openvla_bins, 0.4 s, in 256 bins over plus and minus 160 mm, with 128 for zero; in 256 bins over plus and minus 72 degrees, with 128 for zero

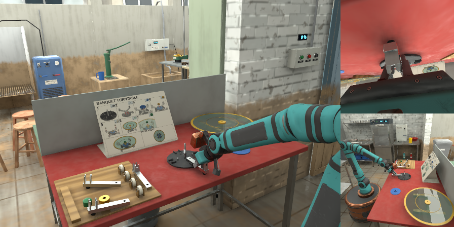R 128 230 1235, -33 51 79, -87 18 -47, 22. Camera 626, -3 -95 -30

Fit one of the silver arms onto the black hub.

128 128 128 128 128 128 85
